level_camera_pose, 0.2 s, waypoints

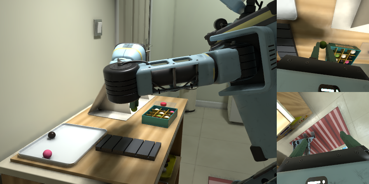R 471 208 1482, 1 100 0, 63 -1 78, 110. L -10 319 957, 0 100 0, 46 0 89, 21. Base. Camera 423, 1 27 96, 100 -2 0
R618552621501600500563499578110 L497580489500600500546500589021 B500500500

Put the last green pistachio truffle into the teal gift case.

L507580499500600500543500590019
